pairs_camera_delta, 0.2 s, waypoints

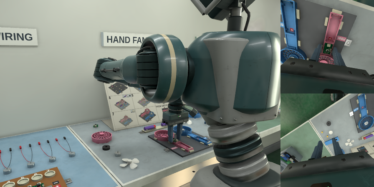R 467 -36 1076, -1 98 21, -95 5 -30, 32. L 151 194 948, 0 98 21, -84 11 -54, 37. Base. Camera 417, 1 -98 -21

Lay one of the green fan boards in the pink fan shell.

R: position x=+0 y=+0 z=+0 | L: position x=+0 y=+1 z=+0 rotation rx=+0.0 ry=+0.0 rz=+0.0 grip=+3 | base forward=+0 left=+0 turn_left=+0.0
